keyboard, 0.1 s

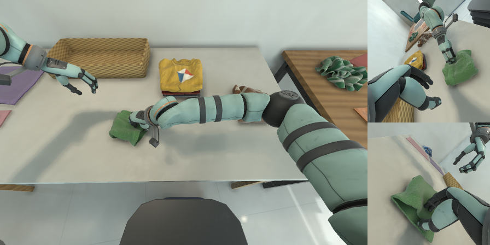R -166 448 248, -19 98 8, -89 -21 40, 27, tips 13 20 105, 17 59 106, 4 59 105. L -323 325 316, 0 100 1, -96 0 -27, 31, tips 13 -18 105, 18 -61 105, 3 -61 106. Base. Head 0 45. Camera 467, 0 86 51, 100 0 0

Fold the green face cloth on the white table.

R> a1 r1 x21 thumb 1 12 -4 index 0 -7 -2 middle 0 -4 -1 L> x1
